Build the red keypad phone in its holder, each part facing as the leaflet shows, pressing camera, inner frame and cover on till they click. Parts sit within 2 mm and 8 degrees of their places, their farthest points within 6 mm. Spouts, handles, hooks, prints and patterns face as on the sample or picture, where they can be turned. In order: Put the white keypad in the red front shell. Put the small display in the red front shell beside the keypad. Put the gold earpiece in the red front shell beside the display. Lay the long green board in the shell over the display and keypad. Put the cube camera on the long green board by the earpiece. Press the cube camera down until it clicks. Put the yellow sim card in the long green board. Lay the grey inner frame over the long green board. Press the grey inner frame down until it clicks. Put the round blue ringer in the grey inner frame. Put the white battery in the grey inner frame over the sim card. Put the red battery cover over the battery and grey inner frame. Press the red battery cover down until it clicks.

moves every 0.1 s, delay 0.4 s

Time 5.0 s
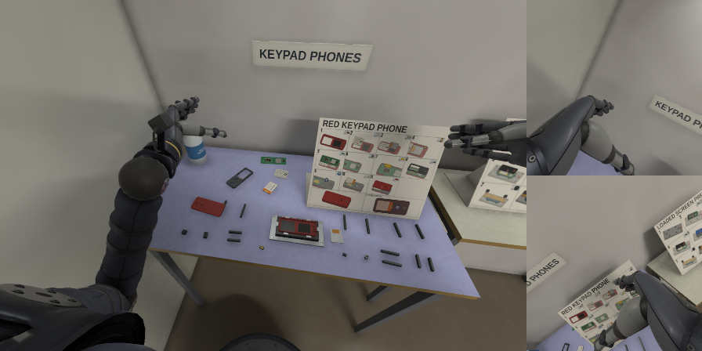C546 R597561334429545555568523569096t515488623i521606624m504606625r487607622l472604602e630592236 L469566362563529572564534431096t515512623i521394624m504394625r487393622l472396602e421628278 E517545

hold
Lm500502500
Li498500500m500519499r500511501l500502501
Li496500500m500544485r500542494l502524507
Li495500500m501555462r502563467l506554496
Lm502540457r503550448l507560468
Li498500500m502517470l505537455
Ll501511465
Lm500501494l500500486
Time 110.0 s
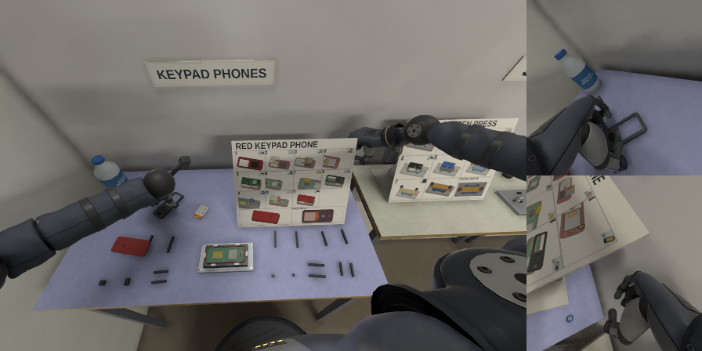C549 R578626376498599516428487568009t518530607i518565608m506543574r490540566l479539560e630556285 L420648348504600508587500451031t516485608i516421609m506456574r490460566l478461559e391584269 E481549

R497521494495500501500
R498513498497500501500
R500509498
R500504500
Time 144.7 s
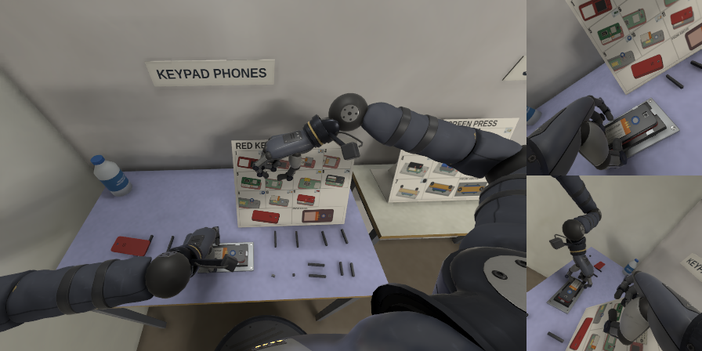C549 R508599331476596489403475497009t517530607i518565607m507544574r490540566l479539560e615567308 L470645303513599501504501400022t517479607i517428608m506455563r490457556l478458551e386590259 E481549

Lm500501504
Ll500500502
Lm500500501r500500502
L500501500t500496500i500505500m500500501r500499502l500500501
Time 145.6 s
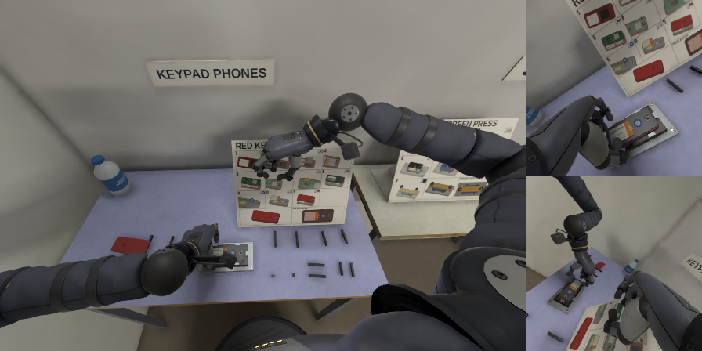C549 R508599331476596489403475497009t517530607i518565607m507544574r490540566l479539560e615567308 L470642303513599501504501400019t517477606i517429608m506457574r490460565l479461559e386589260 E481549

L498509500500500505500t500499500e505502505
L498507499500500503500
L499504499t500498499i500504499m500500499r500500499
L500505500t500496498i500506498m500500497r500500497l500500497
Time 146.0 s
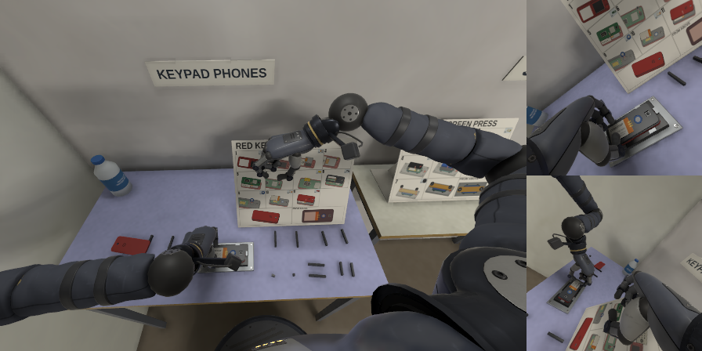C549 R508599331476596489403475497009t517530607i518565607m507544574r490540566l479539560e615567308 L469645303505600500504500400009t517470606i518436608m506457574r490460566l479461559e388589262 E481549

L500506500t501495498i501506497l501500497
L500506499i501503499m500500497r500500497
R500500500 L500506498t500498500i500500501m500500497r500500497l501499498
Lt500501501i500498502m500500497l500500498
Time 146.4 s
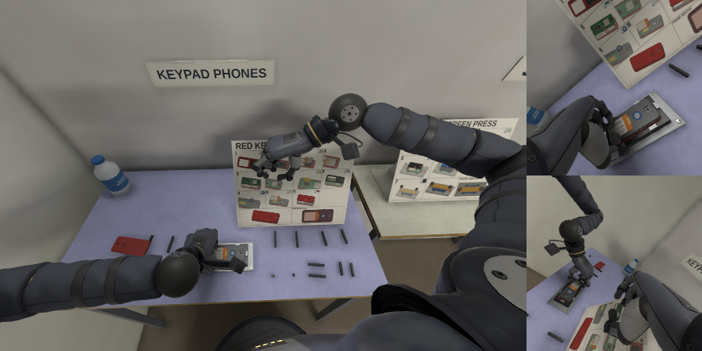C549 R508599331476596489403475497009t517530607i518565607m507544574r490540566l479539560e615567308 L468647303500600501504501400006t518469606i518439608m506457574r490460566l479461559e389590264 E481549

Lm500500497r499500497l500500498
L500502499t500502502i499497503m500499498r499499498l500499498
L500498499r500499500l500499500
L500495499t499505503i498494503m500500502l500500501
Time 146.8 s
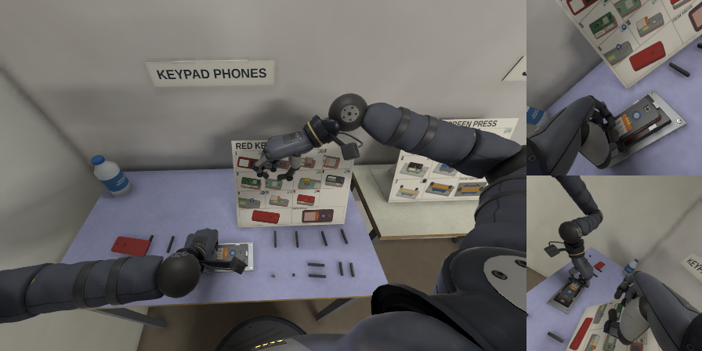C549 R508599331476596489403475497009t517530607i518565607m507544574r490540566l479539560e615567308 L468648304500600501504501400000t518464604i519444605m507457570r491460562l479460556e389591263 E481549

L500491500t499509502i498490502m500501505r500500503l501502503
L500488500t499510501i499489501m500500506r500500504l500502503
L500487500t499508500i499491500m500500505l500501503
L500490499r500500502
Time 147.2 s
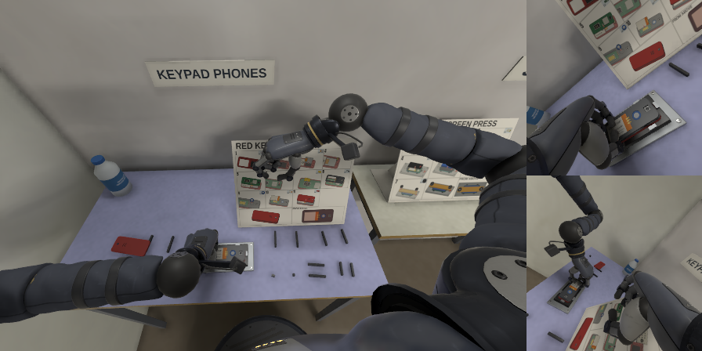C549 R508599331476596489403475497009t517530607i518565607m507544574r490540566l479539560e615567308 L468648303500600500504500400001t518465605i519442606m507456567r490459560l479459554e389590263 E481549

L500494500r500500502l500500502
L500497501
hold
hold
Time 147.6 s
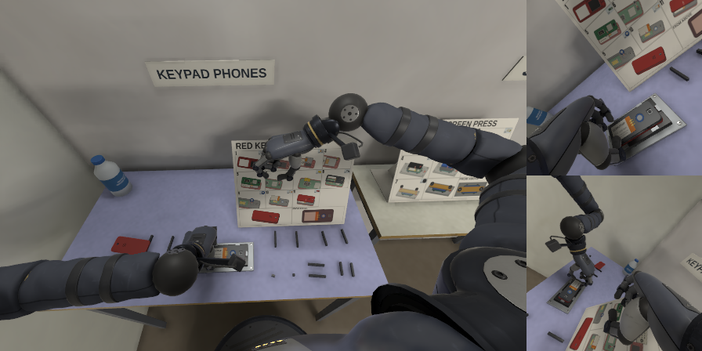C549 R508599331476596489403475497009t517530607i518565607m507544574r490540566l479539560e615567308 L468643303500600500504500400018t517476607i517430608m507456573r490459564l479461557e389589264 E481549

Lr500501501
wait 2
L494495503t499507501i499493500
L487489508500500499500
L475481517501500498500e479476487
L465474525502501498500t500502500e473469480
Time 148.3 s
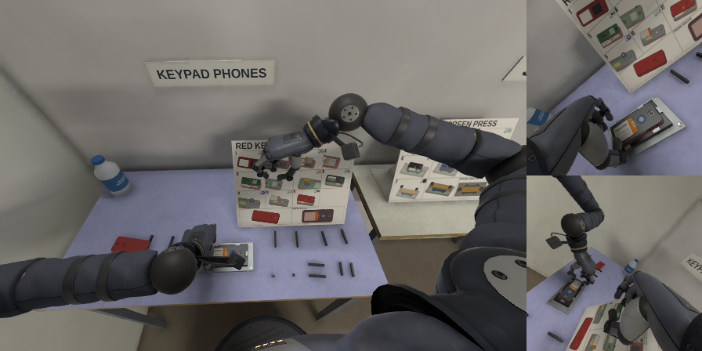C549 R508599331476596489403475497009t517530607i518565607m507544574r490540566l479539560e615567308 L468642303500600500504500400020t517478607i517428608m507457574r490460566l478461559e389588264 E481549

L457470530502501497500e472467473
L452469531502501497500e472467468
L445477524503503496500e474471458
L440489514504504496500
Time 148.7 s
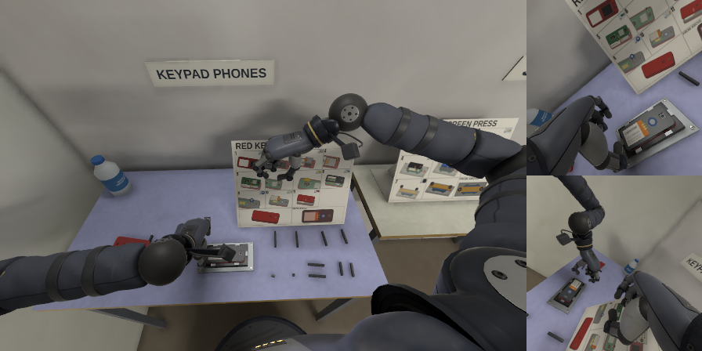C549 R508599331476596489403475497009t517530607i518565607m507544574r490540566l479539560e615567308 L462637307501600501504501400030t516484608i516422608m507457574r490460566l478461559e384583261 E481549

L439507500504506497500
L441522488504507497500
L445531481503508497500
L450534480503507498500
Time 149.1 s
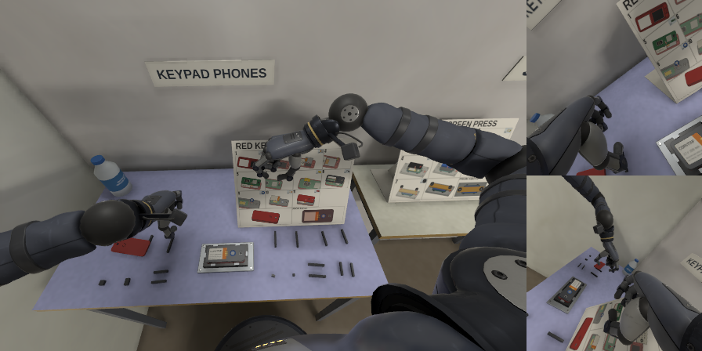C549 R508599331476596489403475498009t517530607i518565607m507544574r490540566l479539560e615567308 L442625320506600504501504400031t516485607i516421608m507457574r490460566l478461559e372569247 E481549

L461533485503506498500
L473531490502504499500
L486524495501502500500
L496516498
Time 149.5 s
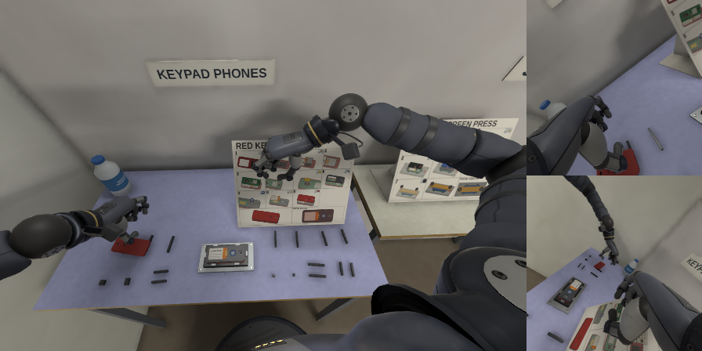C549 R508599331476596489403475497009t517530607i518565607m507544574r490540566l479539560e615567308 L416632317511599508491509401031t516485607i516421608m507457574r490460566l478461559e366565223 E481549

L500507500
L500502500
hold
hold
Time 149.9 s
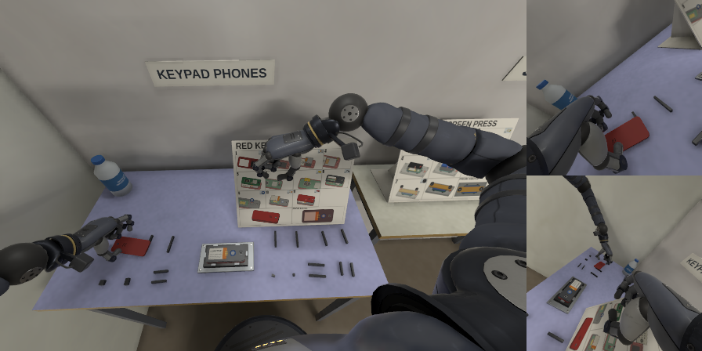C549 R508599331476596489403475498009t517530607i518565607m507544574r490540566l479539560e615567308 L404645312514599510486512402031t516485607i516421608m507457574r490460566l478461559e366566216 E481549

hold
L501504500
L501510500
L500514499
L500514500
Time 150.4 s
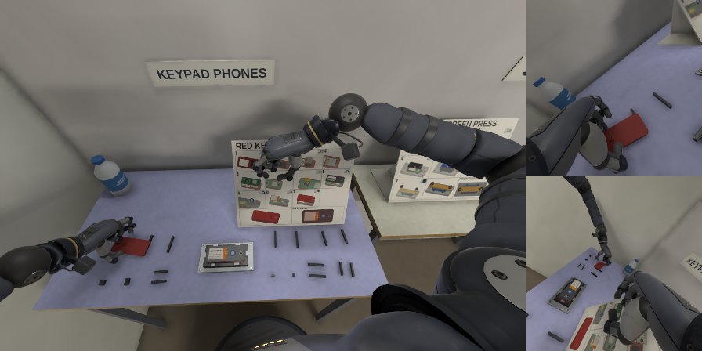C549 R508599331476596489403475497009t517530607i518565607m507544574r490540566l479539560e615567308 L403648311513599510485512402031t516485607i516421608m507457574r490460566l478461559e366567217 E481549

L500511500
L500507500
Le500499503
hold
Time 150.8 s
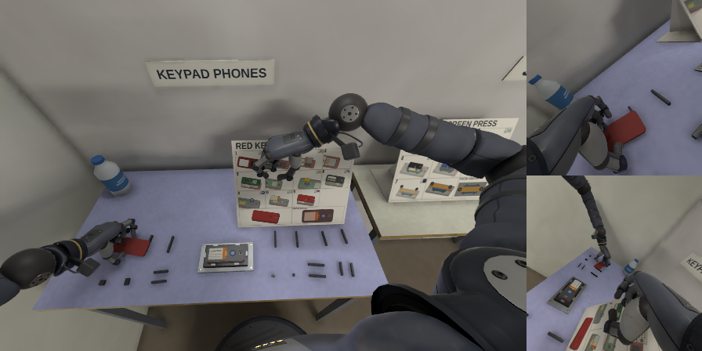C549 R508599331476596489403475497009t517530607i518565607m507544574r490540566l479539560e615567308 L403651311513599510485512402031t516485607i516421608m507457574r490460566l478461559e366568218 E481549

hold
Lt500497500i500504500
Lt501496499i501505500
hold
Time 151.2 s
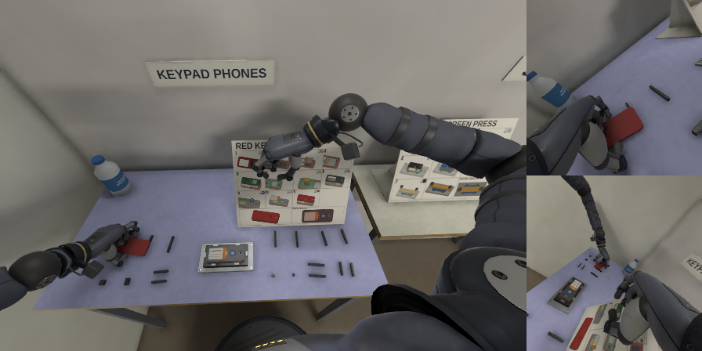C549 R508599331476596489403475497009t517530607i518565607m507544574r490540566l479539560e615567308 L403654312513599510485512402030t516484607i516421608m507457574r490460566l478461559e366570219 E481549

Lt500496500i500501500
Lt500497500i500503499m500500499r500500499
Lt500495499i501505498m500500497r500500497l501499498
Lt500493499i501507498l501499497
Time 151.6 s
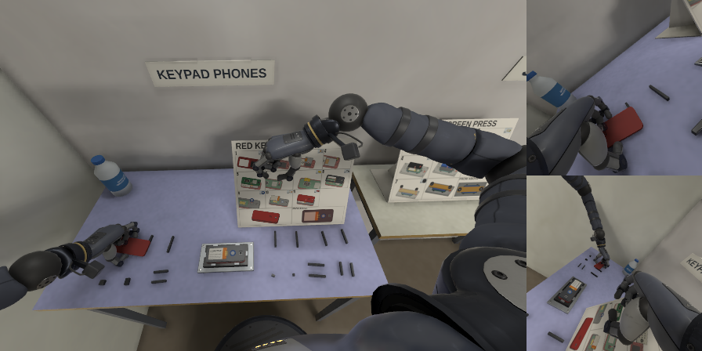C549 R508599331476596489403475497009t517530607i518565607m507544574r490540566l479539560e615567308 L403654311513599510485512402028t516483607i516424608m507457574r490460566l478461559e366569220 E481549

Lm500500497r500500497
Lm500500497r500500497l501500498
Lm500500497r500500497l500500498
Lm500500497r500500497l500500498
hold
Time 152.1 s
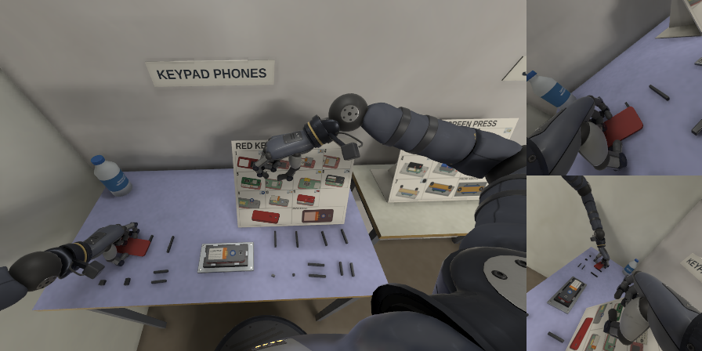C549 R508599331476596489403475497009t517530607i518565607m507544574r490540566l479539560e615567308 L404654311513599510485512402025t516481606i516425607m507456572r490460564l479461557e366569219 E481549

L500499500m500500497r500500497l500499498
L500495500
L500489500m500500497r499499498l500499498
L501482501501502500500
L508473505504508503500
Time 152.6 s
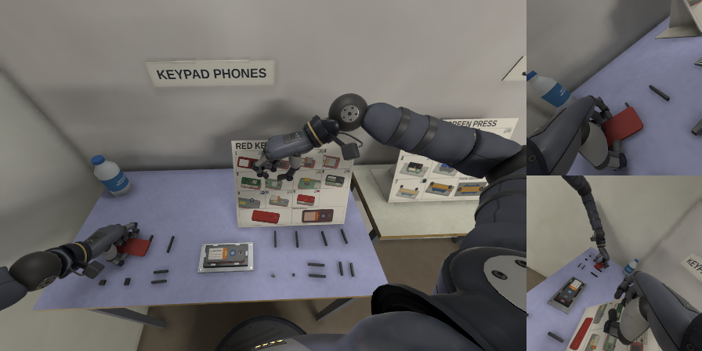C549 R508599331476596489403475497009t517530607i518565607m507544574r490540566l479539560e615567308 L404654311513599510485512402025t516481607i516425607m507456567r491460560l479460554e366569219 E481549

L516467511506515506500t501493498m500499499r500499499l500499499
L523474515508521510500
L527484518509525512500
L529491519509527513500m500499499r500498499
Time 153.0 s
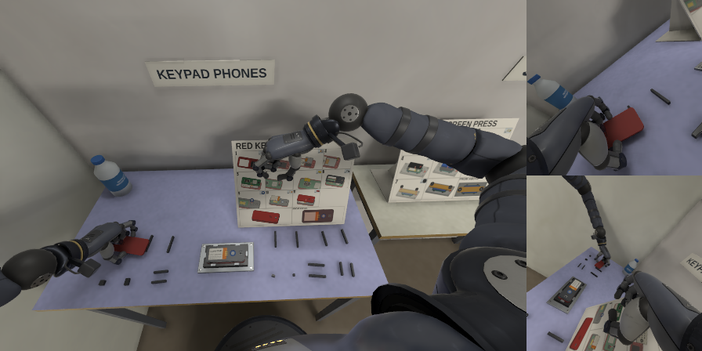C549 R508599331476596489403475497009t517530607i518565607m507544574r490540566l479539560e615567308 L404650311514598511484513402025t516481607i516426607m507456564r490460557l479459552e366567218 E481549

L528492520509528514500e504488536
L528493520508527516500e506485539
L528493520507526517500e508488538
L529494519506526517500e511490539
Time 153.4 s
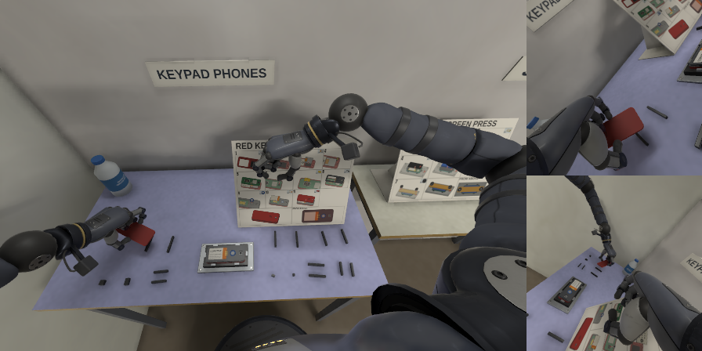C549 R508599331476596489403475497009t517530607i518565607m507544574r490540566l479539560e615567308 L412639318505598519455519413026t516481607i516425608m507455563r490459557l478458551e366563224 E481549

L529493519505526518500
L528493520504526519500
L528493518503526519500
L529495514500526519500
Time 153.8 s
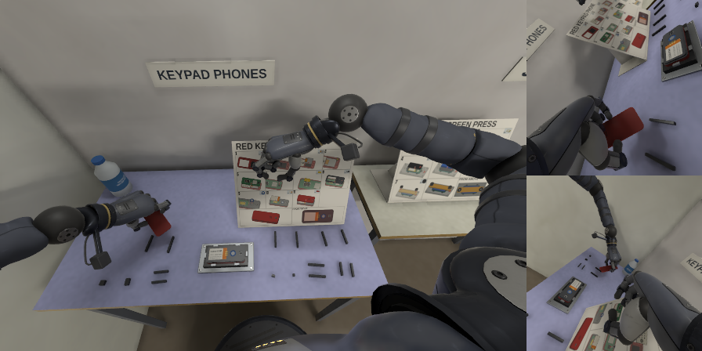C549 R508599331476596489403475497009t517530607i518565607m507544574r490540566l479539560e615567308 L424636327492595532420513441026t516481607i516425608m507455562r490457556l478458551e368559240 E481549

L528496508497526518500
L527498499493526516500
L525501490490526514500
L524503482486526511500e524495526
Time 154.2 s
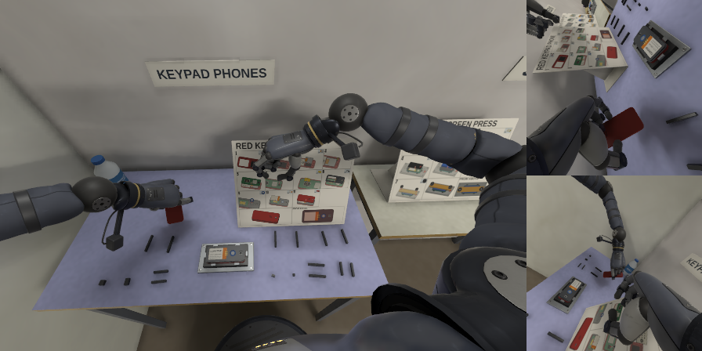C549 R508599331476596489403476497009t517530607i518565607m507544574r490540566l479539560e615567308 L436633336481589542403491477026t516481607i516425608m507455562r490457556l478458551e376553257 E481549

L522505477484525508500
L521505476484526507500
L521506475484526506500
L522506475484527504500
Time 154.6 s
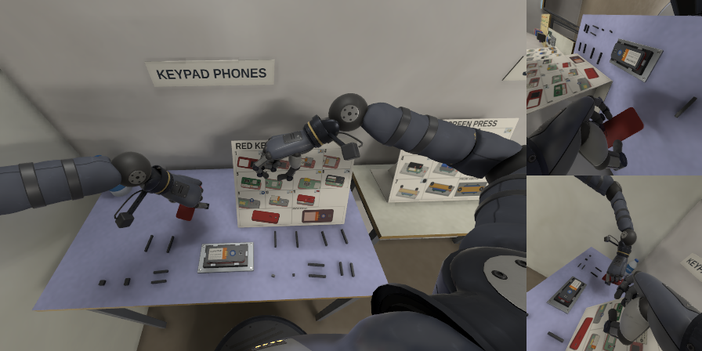C549 R508599331476596489403475497009t517530607i518565607m507544574r490540566l479539560e615567308 L448632336477587543407467517026t516481607i516425608m507455562r490457556l478458551e386549272 E481549

L522506475484527503500e530508522
L521506475484527503500
L521506476485527502500
L521508476486527500500
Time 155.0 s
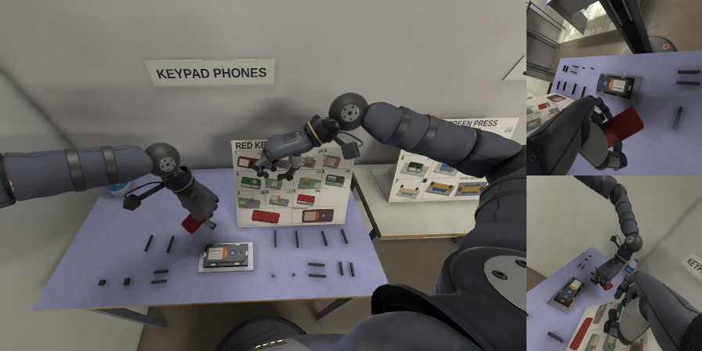C549 R508598331476596489403475497009t517530607i518565607m507544574r490540566l479539560e615567308 L458634325481594530427466559026t517481607i516425608m507455562r490457556l478458551e396550281 E481549

L520508477487526499500e530512514
L517509480489522499500
L513510484492518499500
L508512490495511499500
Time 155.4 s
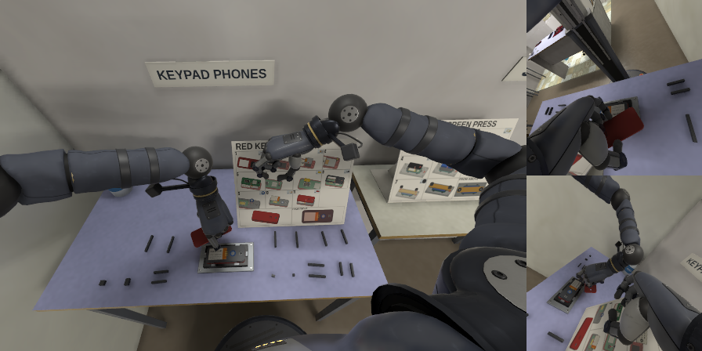C549 R508599331476596489403475497009t517530607i518565607m507544574r490540566l479539560e615567308 L467638314486598514459482590026t517481607i516425608m507455562r490457556l478458551e409556290 E481549

L503512496498505500500
L501507499
L500502499
hold
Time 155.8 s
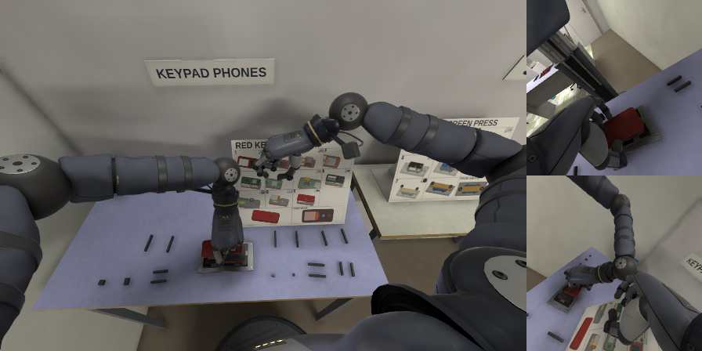C549 R508598331476596489403475497009t517530607i518565607m507544574r490540566l479539560e615567308 L475641304490600501492498600026t517481607i516425608m507455562r490457556l478458551e420560294 E481549

L500500500
hold
L500502500500500501500
L501503500501500503500
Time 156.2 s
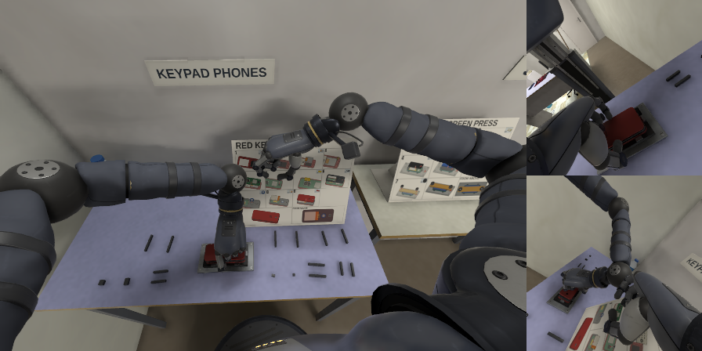C549 R508598331476596489403475497009t517530607i518565607m507544574r490540566l479539560e615567308 L476644303490600500497500600026t517481607i516425608m507455562r490457556l478458551e422563295 E481549

L501503500501500503500
L500502500
hold
hold
hold
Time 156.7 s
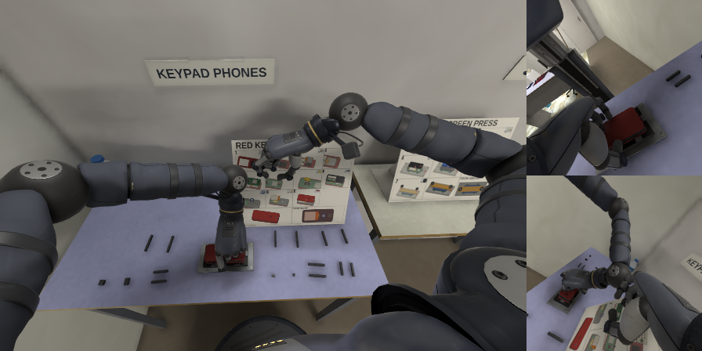C549 R508598331476596489403475497009t517530607i518565607m507544574r490540566l479539560e615567308 L476645303488599500497499600026t517481607i516425608m507455562r490457556l478458551e423563295 E481549

hold
hold
L500503500501500501500
L500505500
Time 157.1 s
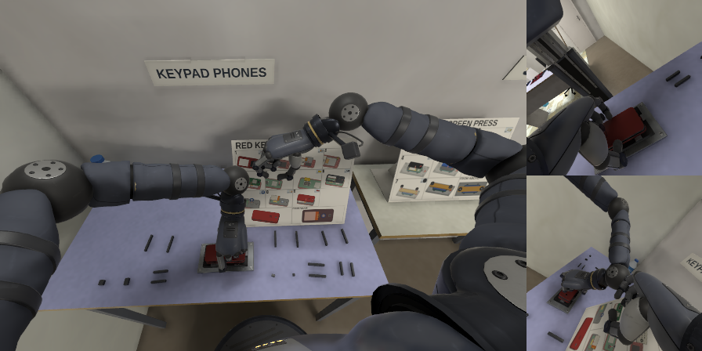C549 R508598331476596489403475497009t517530607i518565607m507544574r490540566l479539560e615567308 L476645303487599501497499600026t517481607i516425608m507455562r490457556l478458551e424564295 E481549

L501503501500500501500
L501501501
L500500500
L499500500500502500500
L499500499500501500500t499494498
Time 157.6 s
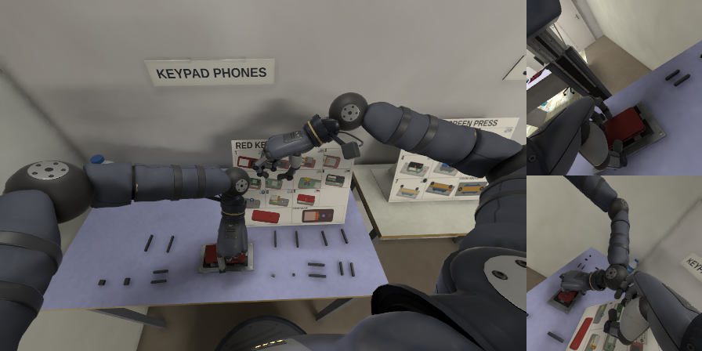C549 R508598331476596489403475497009t517530607i518565607m507544574r490540566l479539560e615567308 L476647303486599502497498600026t517481607i516425608m507455562r490457556l478458551e424564296 E481549

L499501498500498500500
L500501498500499500500
L501501499500502500500
hold
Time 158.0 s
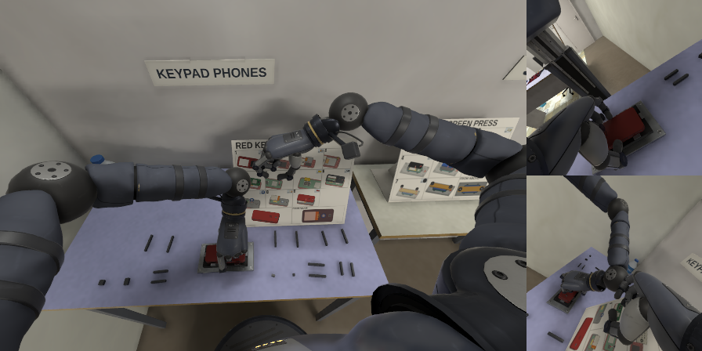C549 R508598331476596489403475497009t517530607i518565607m507544574r490540566l479539560e615567308 L476647304486599501498498600026t517481607i516425608m507455562r490457556l478458551e425564296 E481549

L500501500500500500500t499495498i501505499
L500501500500499500500t499498500i500502500
Lt500501500i500499500
Lt499502501i500498500
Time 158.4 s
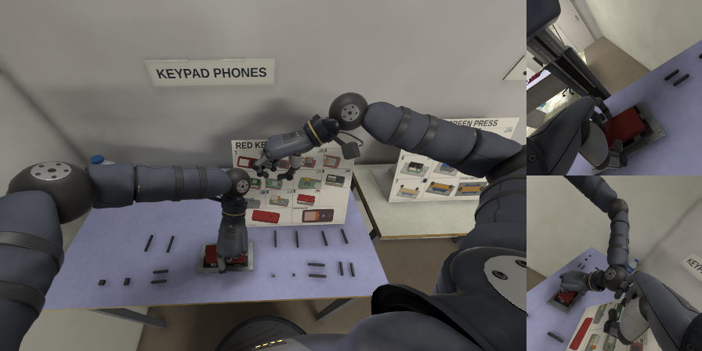C549 R508598331476596489403475497009t517530607i518565607m507544574r490540566l479539560e615567308 L476647303486599501498498600026t517481607i516425608m507455562r490457556l478458551e425565296 E481549

Lt499504502i499496500
hold
Li500498501m500500501
Lt500500499m500501505r500501502l500500503
Lm500502507r500502506l501502505
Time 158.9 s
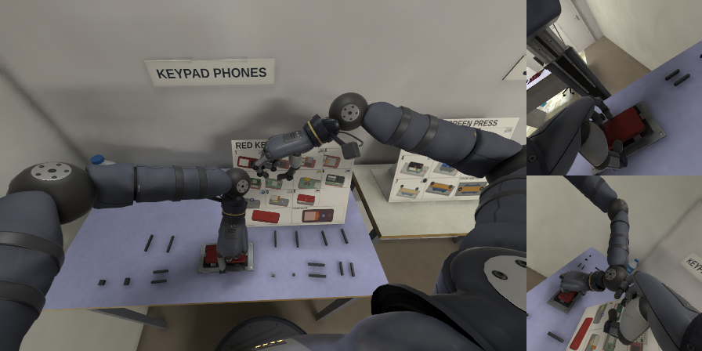C549 R508598331476596489403475497009t517530607i518565607m507544574r490540566l479539560e615567308 L476647303486599501497498600027t517482607i516424608m507455562r490457556l478458551e425565296 E481549

L500495500m500502507r500501504l500501503e501493501
L500490500m500500506r500503504l501502505
L500486500m500500505r500502504
L500486500
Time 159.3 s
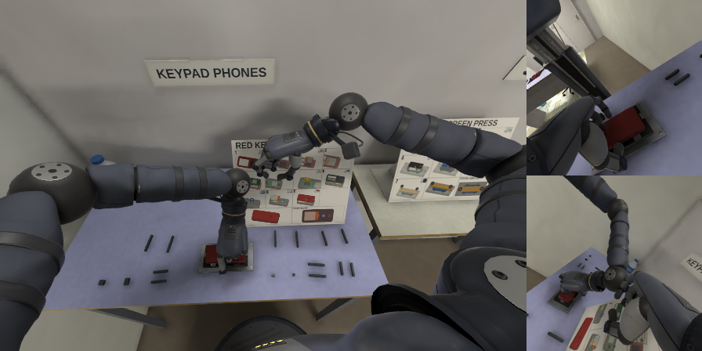C549 R508598331476596489403475497009t517530607i518565607m507544574r490540566l479539560e615567308 L476647303486599501497498600032t516485609i516421608m507455564r490457556l478458552e425565296 E481549

L499491501l500500502
L499497500r500499501l500500501
Lr500499501
Lr500499501
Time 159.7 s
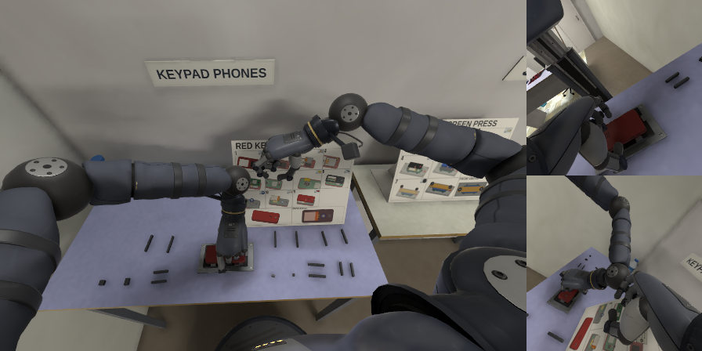C549 R508599331476596489403475497009t517530607i518565607m507544574r490540566l479539560e615567308 L476644303486599501497498600031t516485608i516421609m507456573r490461563l479461558e424562296 E481549

hold
Lr500500501
L500501500500500499500t500497499i500504499
L501504500500500496500t501489499i501511499
L501506499500500493500t500498500i500502499
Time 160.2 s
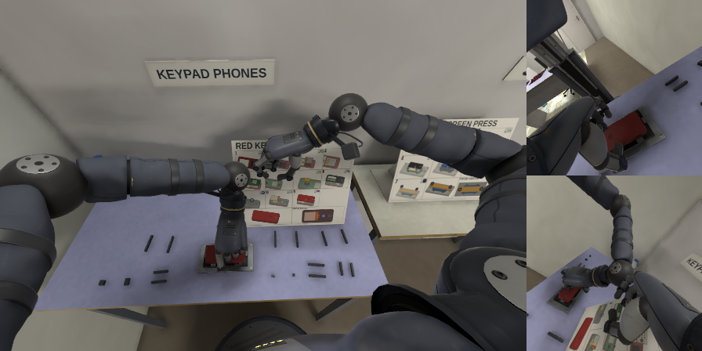C549 R508599331476596489403475497009t517530607i518565607m507544574r490540566l479539560e615567308 L476642303486599501497498600031t516485608i516421609m507457574r490460566l479461560e424561296 E481549

L501507499499500492500t500498500i500502500
L500508500499500493500t500499499i500504500
L500508500500500495500i501505500
L501507500500500496500t501498500
L501506500t500499500i500502500
